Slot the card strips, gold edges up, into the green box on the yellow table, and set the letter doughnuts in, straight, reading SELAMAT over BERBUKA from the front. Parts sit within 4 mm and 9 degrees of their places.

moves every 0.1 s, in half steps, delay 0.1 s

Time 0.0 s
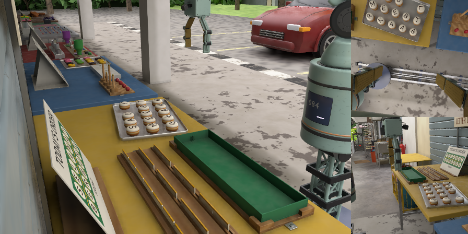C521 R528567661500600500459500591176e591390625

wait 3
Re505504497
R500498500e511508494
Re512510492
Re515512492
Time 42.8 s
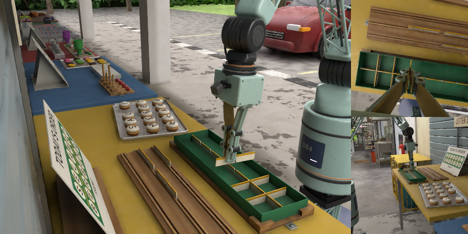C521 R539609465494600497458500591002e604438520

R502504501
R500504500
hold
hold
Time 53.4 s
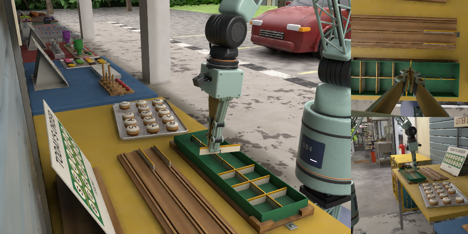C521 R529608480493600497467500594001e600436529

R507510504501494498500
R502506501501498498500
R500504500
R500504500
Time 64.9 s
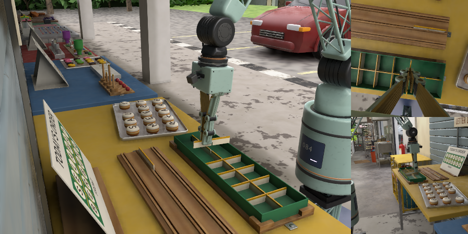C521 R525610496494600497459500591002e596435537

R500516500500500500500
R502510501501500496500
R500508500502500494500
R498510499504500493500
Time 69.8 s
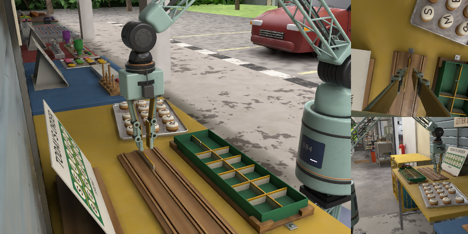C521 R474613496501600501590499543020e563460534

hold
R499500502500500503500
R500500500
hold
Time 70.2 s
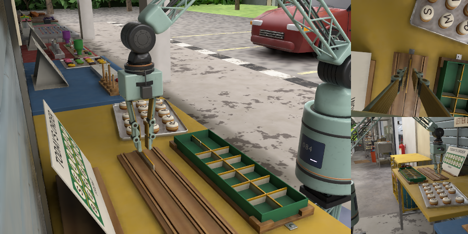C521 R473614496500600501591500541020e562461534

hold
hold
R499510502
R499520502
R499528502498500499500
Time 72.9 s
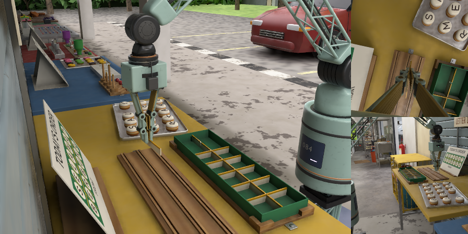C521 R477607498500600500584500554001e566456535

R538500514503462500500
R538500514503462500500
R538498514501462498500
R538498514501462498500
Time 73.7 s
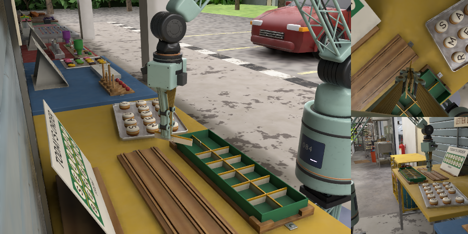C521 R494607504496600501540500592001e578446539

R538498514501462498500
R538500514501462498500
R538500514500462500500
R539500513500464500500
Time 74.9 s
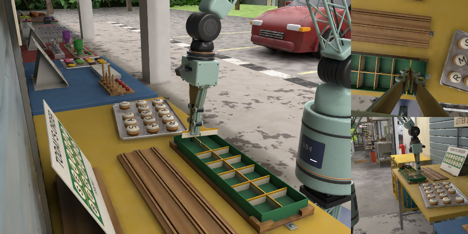C521 R517609513493600497460500592001e593435546

R502508501
R500506500
hold
hold
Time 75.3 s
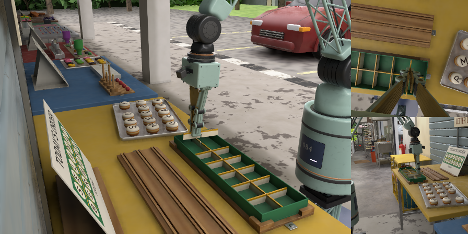C521 R517610513494600498459499591001e592435545

hold
R501510498
R503516497
R503516497498500499500
R503510500500500497500
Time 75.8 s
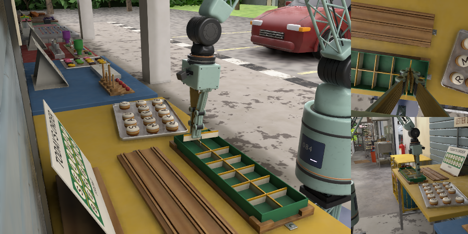C521 R517612512494600498459499591001e591436545

R500508500502500494500
R498508499504500493500
R498510499504500493500
R498516499502500494500
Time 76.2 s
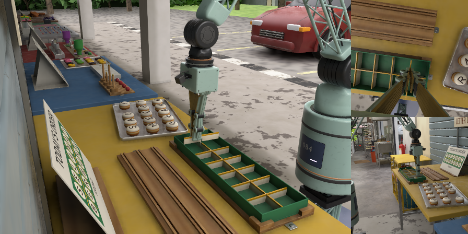C521 R517614512497600499459500591001e588438543

R497522500
R500524500
R500522500499500502500
R500520500
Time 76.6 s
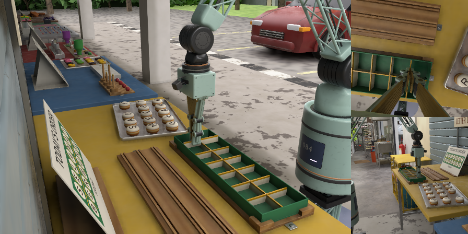C521 R517618512500600500459500591001e584441542

R500514500
R500508500
hold
hold
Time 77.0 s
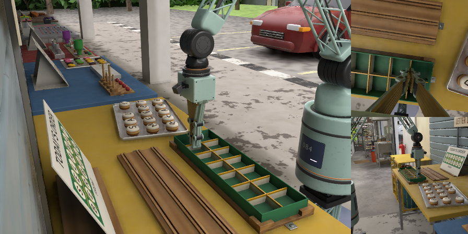C521 R517621512500600500459500591001e582442541

R500506500500500500514
hold
hold
R500504500
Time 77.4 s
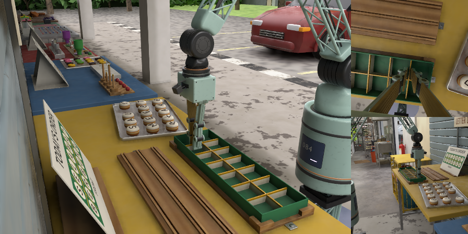C521 R517621512500600500459500591020e582442541

hold
hold
hold
R500482500
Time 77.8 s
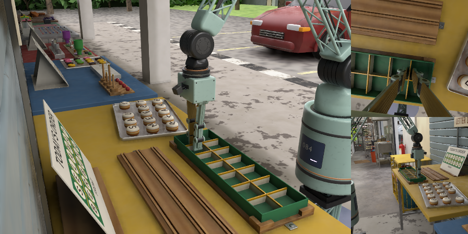C521 R517622512500600500459500591020e582443541

R497464500
R495446503500498500500
R486442509503494497540
R468450525504486493540
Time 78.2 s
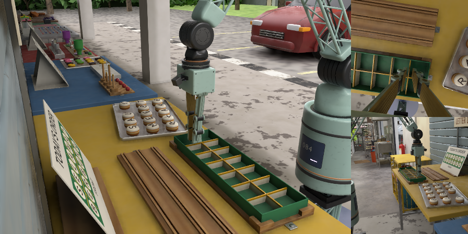C521 R516613513500600500458500591020e586439543

R442468539505480488540
R423488552509474484535
R412496559512468484500
R409504562513466485500
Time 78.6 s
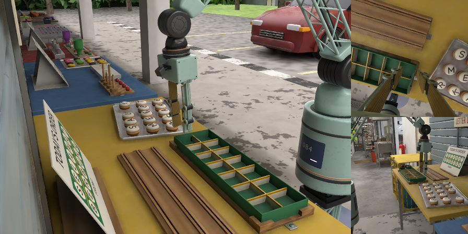C521 R503606522508600505443501582061e581442547

R408506563515466486500
R408508563518466489500
R407510565518464492500
R408514563518464492500
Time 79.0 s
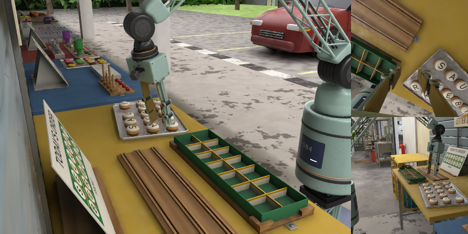C521 R483606535517597517424502565061e564455548

R408520563519466493500
R413524560521466494500
R420520555520468496500
R438518541516476500500
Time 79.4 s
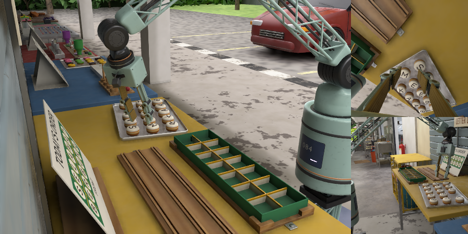C521 R465610548518593532410503544061e549470548

R461518527511484502500
R483512514
R493510505505496504500
hold
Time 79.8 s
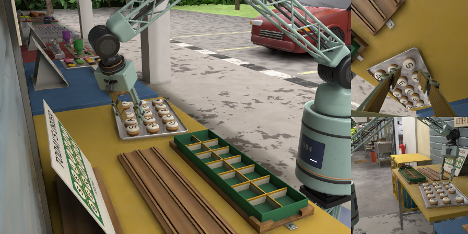C521 R457613553516591538407501536061e543477547

hold
hold
R501512498
R504522495
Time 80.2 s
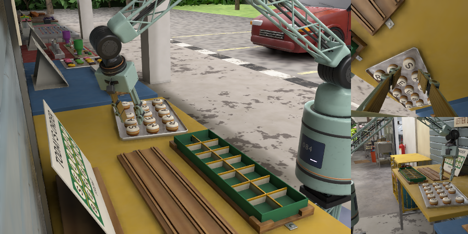C521 R457613553515591539406500535061e544477546

R504526495501502498500
R503522497
R500518500
R502512501
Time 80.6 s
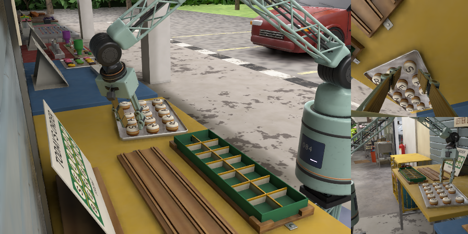C521 R458618552516590540407500536061e542480545

R500506500
hold
R500500500499500502486
hold
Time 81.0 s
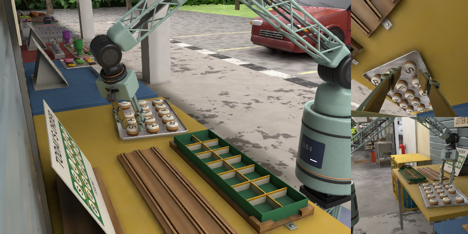C521 R458620552516591540407500536061e541480545

hold
hold
hold
hold
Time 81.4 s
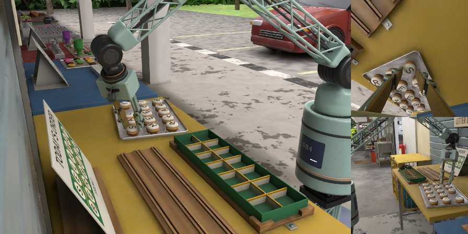C521 R458620553515591539407500536049e542480545

hold
hold
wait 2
R500496500
R500494500
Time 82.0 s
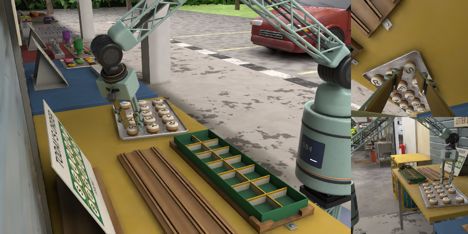C521 R458619553515591539407500536048e542480545

R500494500
hold
hold
R500484500
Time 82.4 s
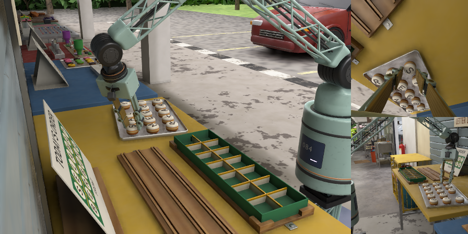C521 R458619553515591539407500536048e542479545

R501466498
R505448494
R510444485
R526454464501500498500
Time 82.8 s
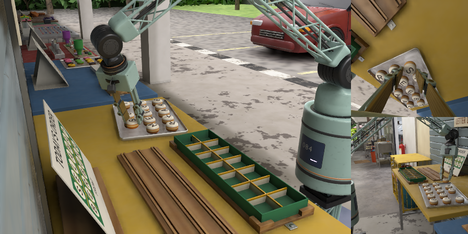C521 R459610552515591539407500536048e545476546

R543468442
R557486425
R565494416
R566498412
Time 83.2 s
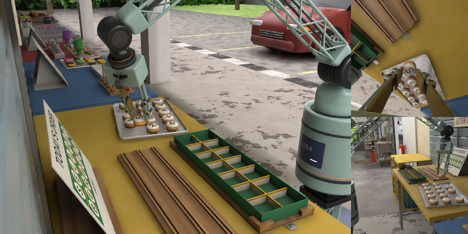C521 R468605538514591540407499536048e552469540

R568500410
R568500410
R566500409
R566502409
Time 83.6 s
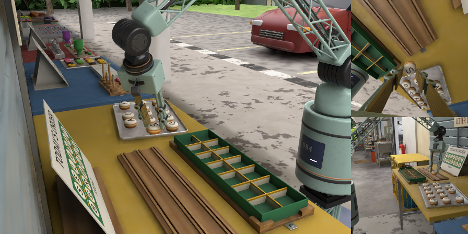C521 R483604519514590540406499535048e560465529

R568502410
R568500410
R568498410
R566500412
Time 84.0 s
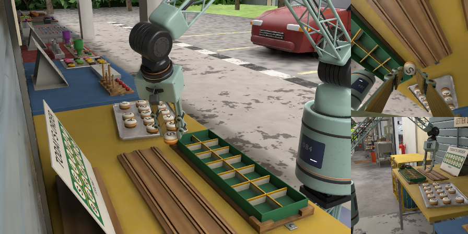C521 R498604499514590541406498535048e568463518

R568500410497500497500
R568502410
R568500410
R566502409
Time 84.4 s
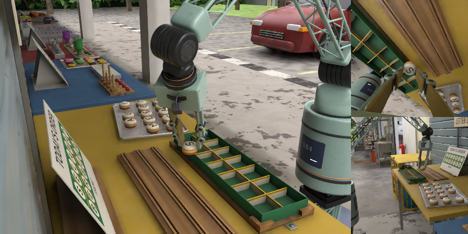C521 R513604480513591540406498535048e577462508

R566502409
R568502410
R568502410
R566500409
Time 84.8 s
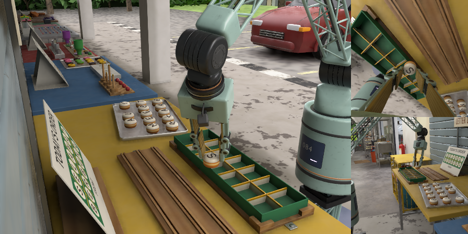C521 R527604460514590540406499535048e585463497

R566502409
R568502410
R566506412
R564508415
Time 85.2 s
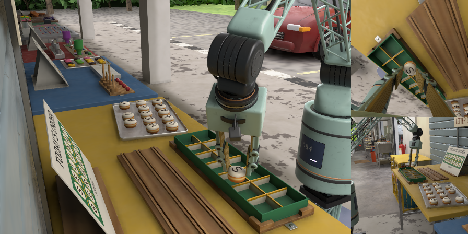C521 R542605440514591540406499535048e593466486

R558510421
R544510440
R528510461
R513508482
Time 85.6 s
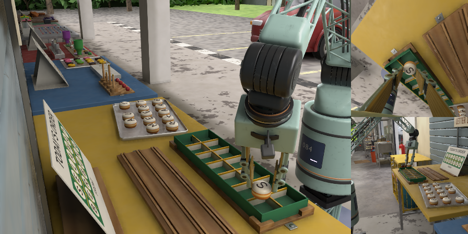C521 R553606425514590540406499535048e599470476

R502506494
R497504500498500499500
hold
hold
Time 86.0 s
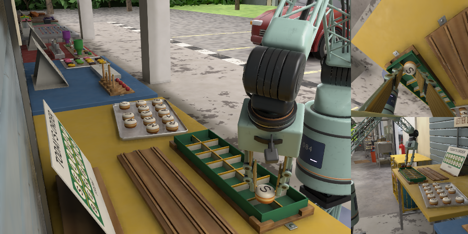C521 R554608424514591540406500535048e599472475

hold
R500512500
R498524499498502499500
R498532499
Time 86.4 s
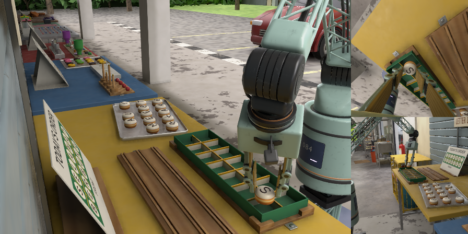C521 R554609424515591540406500535048e599472475

R500532500
R501528498
R500520500
R500512500
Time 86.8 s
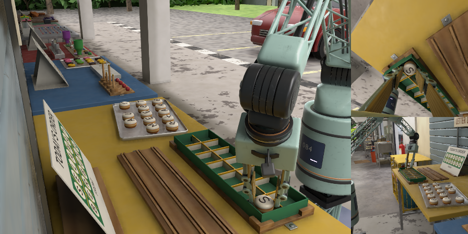C521 R554616424516591539407501536048e597475473

R500506500
R500504500
hold
hold
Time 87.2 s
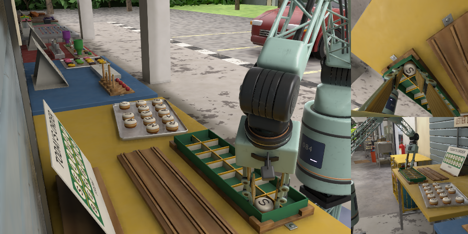C521 R554617424515591539407500536048e597476472

hold
R500500500500500500506
hold
hold
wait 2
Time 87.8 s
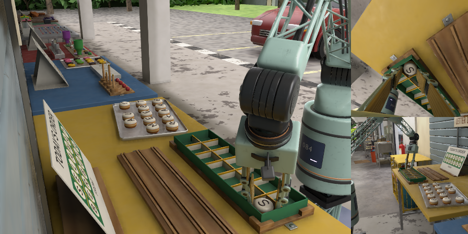C521 R554617424515591539407500536054e597476472

hold
R500482500
R499464502
R498446506500502500500
R493440515500504500507
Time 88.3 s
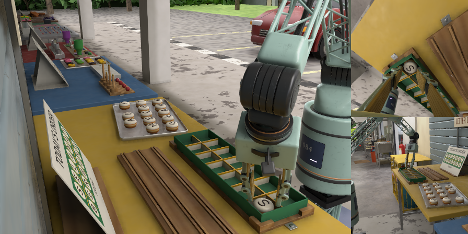C521 R554613424515591539407500536054e598474474

R479448540500510500500
R466466563501516498500
R456486584501522498500
R450494591501524498500
